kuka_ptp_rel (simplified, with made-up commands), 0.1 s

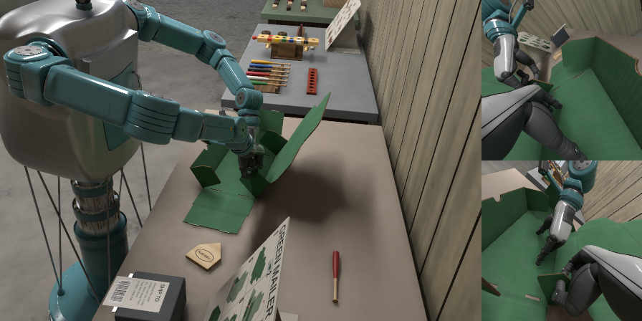R joints 92 16 -116 86 71 -27 16, 506 21 62, 7 -3 -100, 41 91 0, 0, tips 17 37 106, 19 51 109, 6 45 62. L joints 64 43 -85 92 86 -40 -34, 465 122 14, 1 -2 -100, -27 96 -2, 66, tips 15 11 123, 16 -94 127, 6 -45 63. Torso joints 305. Base. Camera 685 -1021 777, -17 83 -53, 98 22 3

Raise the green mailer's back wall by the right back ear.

R: PTP_REL {A1 -1.34, A2 -0.13, A3 1.16, A4 0.50, A5 -3.83, A6 -1.92, A7 5.20}
L: PTP_REL {A1 -0.01, A2 0.01, A3 0.01, A4 -0.04, A5 0.06, A6 0.00, A7 -0.07}
L: GRIP(50.6)
